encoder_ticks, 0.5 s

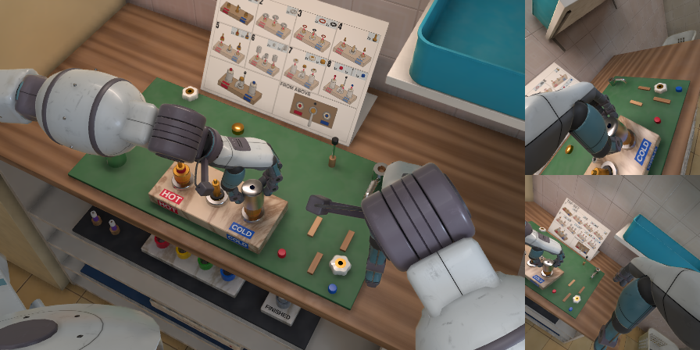R joints 145 47 -70 119 90 -88 48, 627 -79 364, 0 0 -100, 90 44 0, 119, tips 21 -14 152, 30 130 154, 6 130 155. L joints 133 72 -88 134 67 -69 54, 633 233 126, 3 -1 -100, -97 23 -4, 37, tips 21 -27 153, 34 -85 154, 8 -85 154. Torso joints 277. Base. Camera 237 -276 1043, 38 46 -80, 76 -65 -1
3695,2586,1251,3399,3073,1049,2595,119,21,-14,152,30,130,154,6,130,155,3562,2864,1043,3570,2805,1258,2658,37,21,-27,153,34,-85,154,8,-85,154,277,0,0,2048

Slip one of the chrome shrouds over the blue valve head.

3694,2587,1250,3399,3072,1050,2595,119,21,-14,152,30,130,154,6,130,155,3528,2867,1023,3575,2756,1284,2674,23,22,-44,149,33,-76,153,8,-76,151,277,0,0,2048
